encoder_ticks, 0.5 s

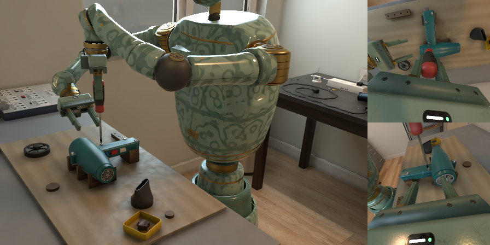R joints 77 61 -87 100 -50 57 -103, 474 -155 119, -2 91 -42, 100 2 1, 56. L joints 100 -3 -70 78 140 -142 -67, 472 -64 248, 1 0 -100, 37 93 1, 29. Torso joints 276. Base. Camera 913 911 586, -57 -73 -37, -80 60 4
2923,2742,1064,3182,1478,2694,872,56,3181,2015,1255,2935,3637,436,1290,29,276,0,0,2048

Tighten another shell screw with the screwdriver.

2923,2742,1063,3182,1478,2694,872,56,3210,2023,1223,2930,3638,486,1391,1,276,0,0,2048
